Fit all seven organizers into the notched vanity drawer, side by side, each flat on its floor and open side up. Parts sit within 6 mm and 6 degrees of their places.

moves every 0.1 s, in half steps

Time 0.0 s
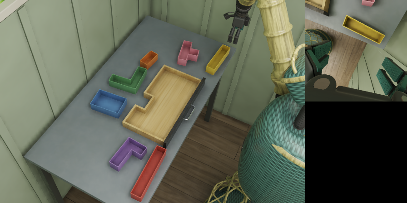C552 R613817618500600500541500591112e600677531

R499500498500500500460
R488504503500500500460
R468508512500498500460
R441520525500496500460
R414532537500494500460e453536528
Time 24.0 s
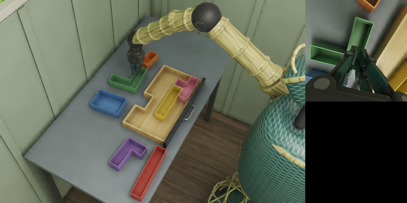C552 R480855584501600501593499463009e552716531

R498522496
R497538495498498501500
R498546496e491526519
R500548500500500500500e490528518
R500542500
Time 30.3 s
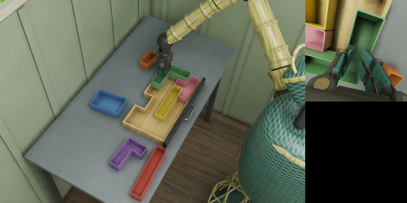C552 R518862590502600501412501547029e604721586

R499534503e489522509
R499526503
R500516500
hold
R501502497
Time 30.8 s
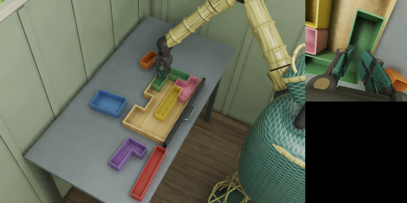C552 R518868591502600501412501547029e601724588

hold
hold
R501502497500500500490
R499502498500500500490
R500502500500500500490
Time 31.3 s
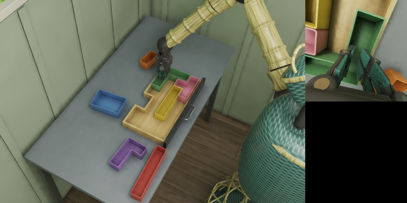C552 R518868590502600501412501547020e601724588

R500500500500500500488
hold
hold
R499486498
R499466498
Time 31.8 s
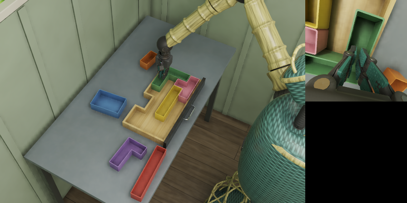C552 R517867590502600501412501547010e602724588

R493442510500502500500
R483420530500506500500
R466426560500510500500
R447452590500512500500e495524513
R438482610500512500500e473550519
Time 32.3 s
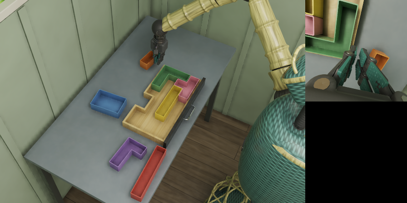C552 R509850605501600500416501554010e606722588

R435500613500512500500e459560517
R446512598500510500500
R460518571503508501500
R474520545503506501500
R488516521
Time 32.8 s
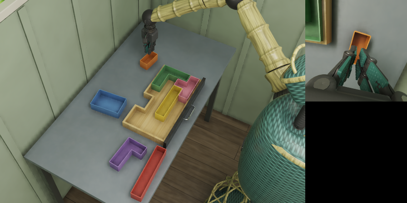C552 R497854625502600500420502560010e596735591

R496512506
hold
hold
hold
R499514498
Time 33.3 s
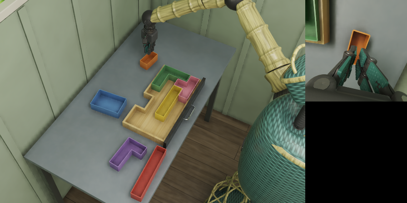C552 R497855626501600500420501560010e595737591

R497530497
R497544497
R497548499
R502544499
R502536499
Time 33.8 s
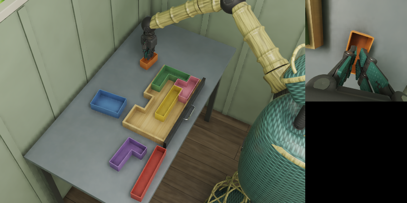C552 R497867626502600500420501560010e591742592

R500526500
R499514498
hold
hold
hold
R500500500
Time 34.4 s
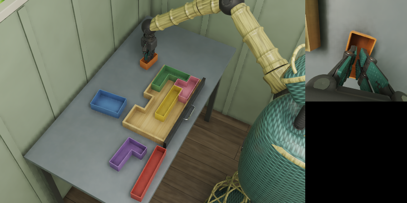C552 R497870625502600500420501560010e590744592

hold
hold
R499498498500500500523
hold
hold
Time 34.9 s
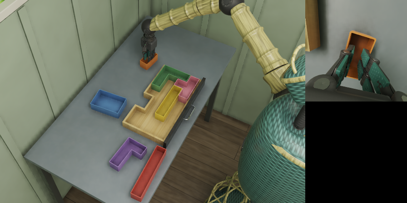C552 R496870625502600500420501560027e590744592

hold
hold
hold
R502492499
R502478499
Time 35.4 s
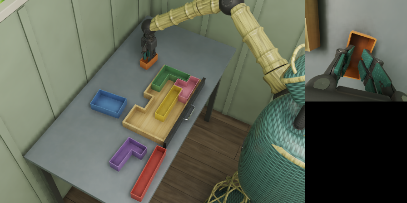C552 R497870626502600500420501560029e590744592

R499460498e516482501
R499444498
R499440498
R501448497
R501462497
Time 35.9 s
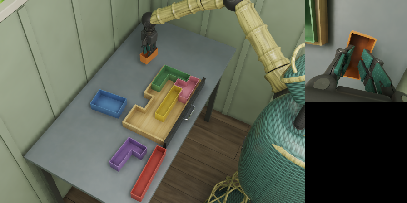C552 R497857626501600501420501560029e594737591

R499480498
R499490498
hold
hold
hold
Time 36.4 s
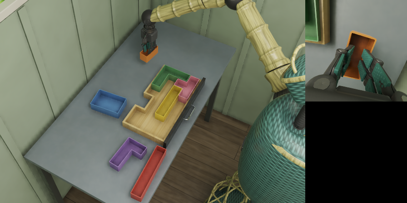C552 R497854625502600500420501560029e595736591

R501484488
R502470471500498500500
R505464434501496502500
R509470401500496500500e517450479
R509480381500494500500
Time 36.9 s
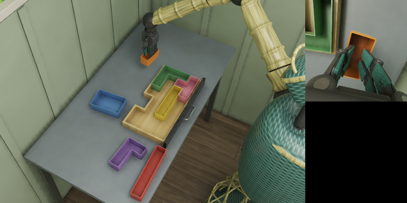C552 R498847609501600501418500558029e598727588

R510490374500494500500
R511496372497494499500
R511498372497494499500e491460467
R511498372499494498500e486462465
R513500371500494500500
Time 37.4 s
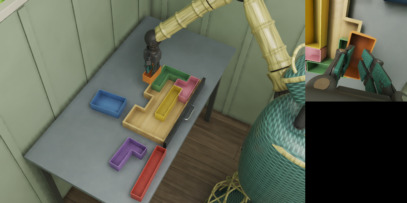C552 R502847575501600501415500553029e596715578

R511500372498494501500
R511502372497494499500
R511506376497494499500
R510514383499494498500
R508524413e466494465
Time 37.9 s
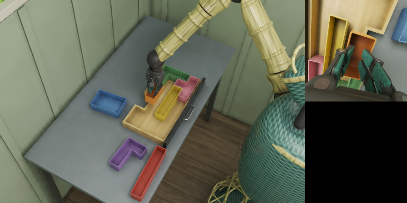C552 R505849543501600501413500548029e587705563

R505528445498498501500e473506484
R503524477e482510495
R499514494
hold
R500500500
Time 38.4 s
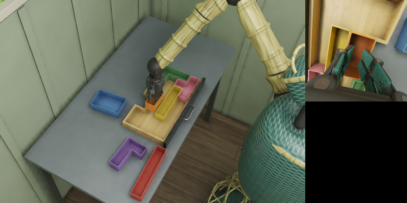C552 R505854538501600501412500548029e583706560

hold
hold
hold
hold
R500504500
R500510500
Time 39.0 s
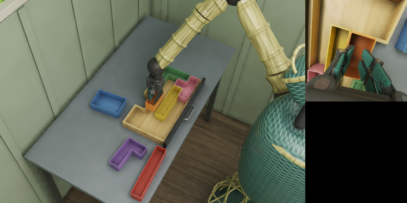C552 R505855539501600500412500548029e582706560

R500514500
R502516499502498499500
R504516498
R503516497500500500500
R501524497
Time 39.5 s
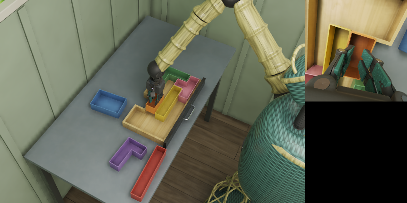C552 R506859538501600501412500547029e579708560

R500532500
R500536500
R499536498
R499528498
R500516500
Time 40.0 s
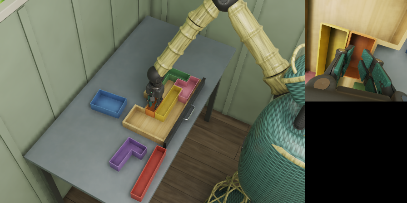C552 R505868538501600501412501547029e574713559

R500506500
hold
hold
R500502500500500500490
R500502500500500500490
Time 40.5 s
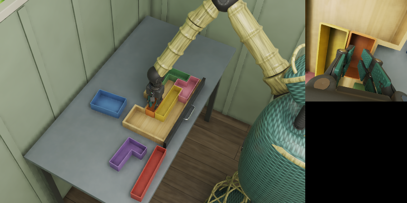C552 R506868538501600501412501547021e573713559

R500502500500500500490
R500500500500500500487
hold
hold
R500488500
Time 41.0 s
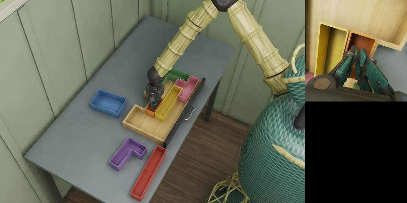C552 R506869538501600501412501547008e573713559

R502468499
R502444486
R501424460e534458487
R500426428500498500500
R499448397
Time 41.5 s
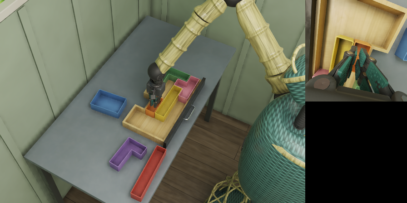C552 R506853528500600501412500547008e580704555

R500474377499498498500
R501490372499498498500
R500496370
R500498370500498500500e461488419
R502500369e461492421
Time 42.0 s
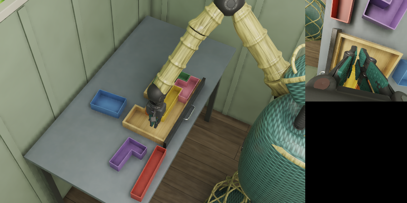C552 R506850493501600502411500545008e570697532

R502500369497498499500e464494417
R501502372497498499500e465496415
R500506377e466502417
R500512394498498501500
R501518420
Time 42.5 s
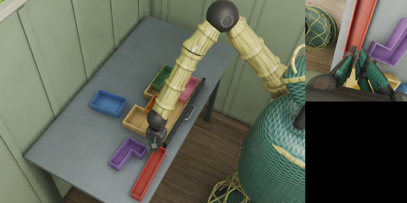C552 R506852462501600502410500544008e561696509

R502518451
R500516476
R498510492
hold
hold
hold
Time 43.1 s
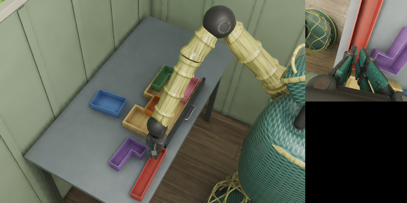C552 R506855457501600501410501544008e558698503

R493502485
R483508468
R474518448
R469526437
R473538446
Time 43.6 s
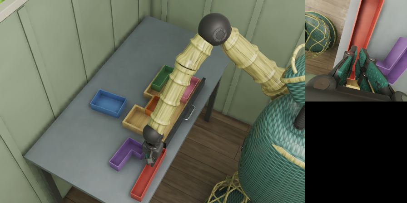C552 R501859447501600501410501544008e552703495

R481544464
R492546484
R498540496
R501528502
R500516500
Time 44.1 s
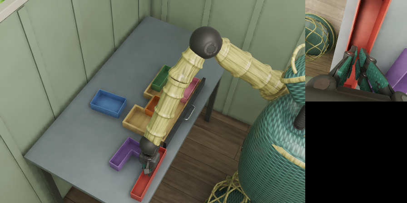C552 R499870442501600501410501544008e546710488

hold
hold
hold
R501500502500500500524
hold
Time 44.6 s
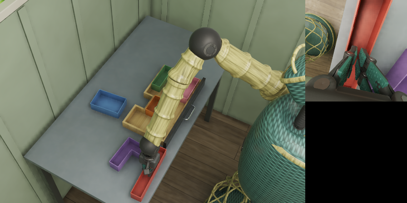C552 R499870442501600501410500544012e546711488

hold
hold
hold
hold
R500492500
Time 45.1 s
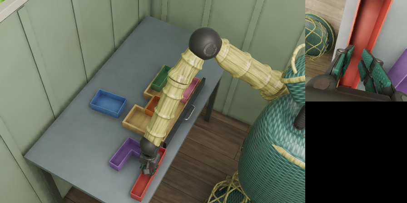C552 R499870442501600501410500544029e546711488

R500478500
R500460500
R502446499e524472524
R502444499e525472526
R500450500e523476522
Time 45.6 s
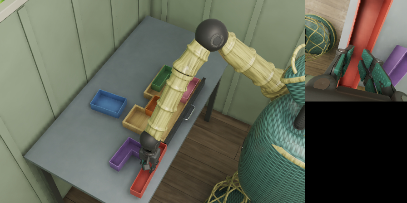C552 R499858442501600501410500544029e551705492

R500464500e516482515
R500480500
R500490500
R500496500
hold
hold
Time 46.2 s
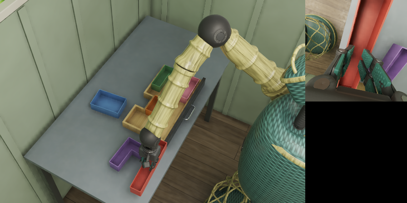C552 R499854442501600501410501544029e553702494

hold
R506484513
R512468532
R525466568
R537474600500502500500
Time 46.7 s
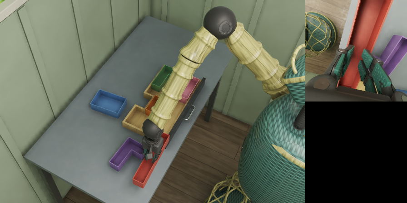C552 R503849453501600501410500544029e558698501

R544484620
R546494624500502500500e549478588
R547498626502502499500e551484587
R548500628502504499500
R549500630
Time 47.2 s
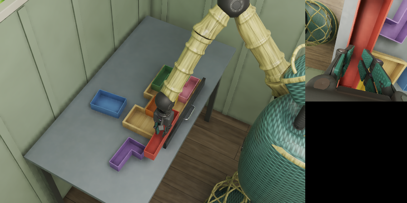C552 R515848487501600501411500546029e572692524

R548502628
R546508624502502499500
R544514619e548506575
R533522591502502499500
R523530560
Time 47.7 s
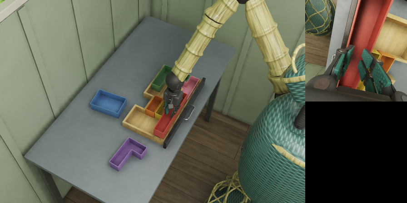C552 R527851516501600500412501547029e585692545

R509524529
R502514508
hold
hold
hold
hold
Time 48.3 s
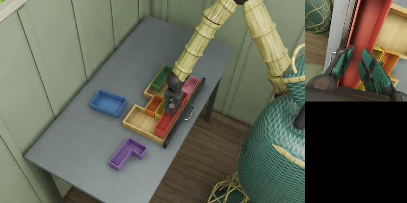C552 R527854519501600501412500547029e584694545

R498504501
R499508503501502502500
R501512502
R500512500
R496514502
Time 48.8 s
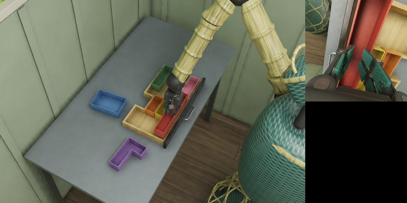C552 R527857519500600501412500548029e582694544

R496516506
R499524503
R502532499
R501538497
R501536497
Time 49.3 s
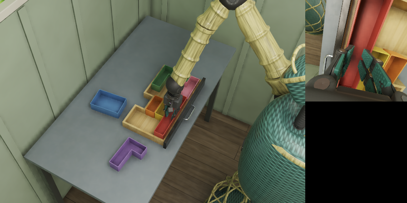C552 R527864520500600501412499548029e575698541

R501526497
R502514499
R502506499
hold
hold
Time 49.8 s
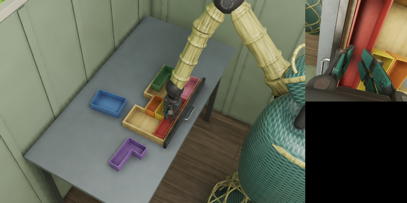C552 R527868519500600501412499548029e571700539

R500502500499500498490
R500502500499500498490
R500502500500500500490
R502500499500500500488
hold
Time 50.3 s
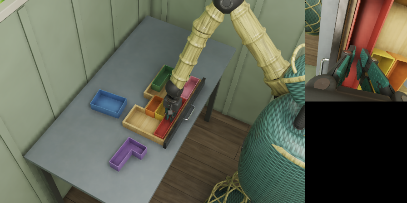C552 R527868519500600501412500548010e571700540

hold
R500488500
R500464500
R485438487
R462420465500502500500e542472509
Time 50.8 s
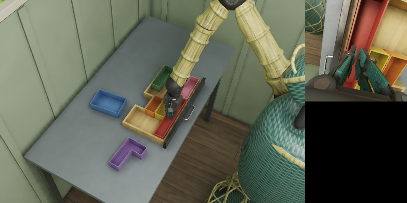C552 R526861519500600501412500548009e577697542

R433426441e513484490
R409452421500504500500e472504469
R397480411e442522454
R391494407500504500500e427532446
R392498409500504500500
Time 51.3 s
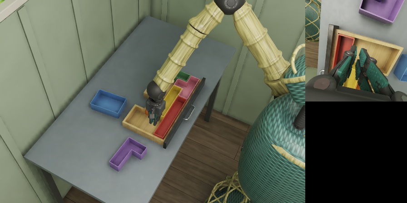C552 R502850498501600502414500551009e569698533

R393500406
R396504407498502501500
R395508410498504501500
R407514422
R430520438501502502500
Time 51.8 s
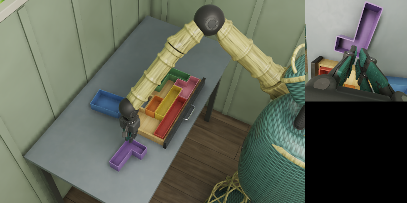C552 R475852474502600501415501553009e550711517

R458520462501502502500e468534473
R481516482e482522490
R492510497
hold
R499502498
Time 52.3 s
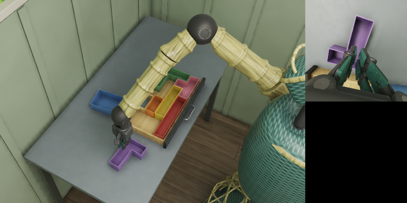C552 R469855469502600502416500554009e546716512

hold
hold
hold
hold
R501500502
hold
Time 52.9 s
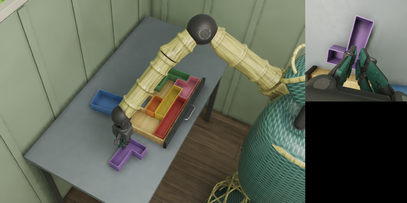C552 R469855469501600502416500554009e546716512

hold
hold
R501514497
R500532496
R500544496
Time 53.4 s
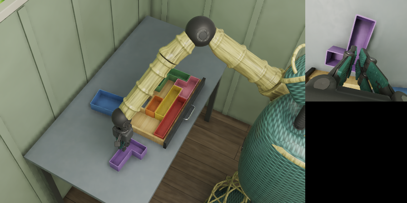C552 R469860468501600502416500554009e544718512

R501548497498500501500
R502546499
R501538502
R500526500
R502516499
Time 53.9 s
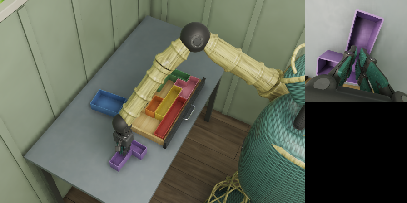C552 R469870468501600501416501554009e540724510

hold
hold
hold
R500500500500500500523
hold
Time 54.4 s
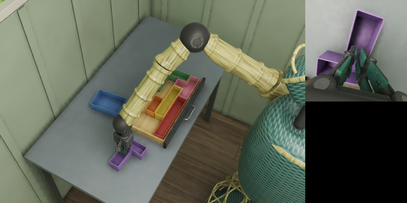C552 R469870468501600501416500554014e540724510

hold
hold
hold
hold
R499492498
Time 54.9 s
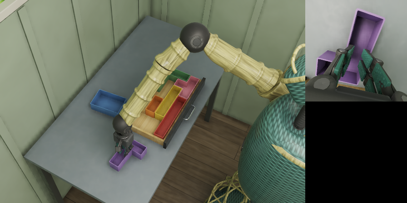C552 R469870468501600501416500554029e540724510

R499478498
R500462500
R502446499
R502442499
R500448500
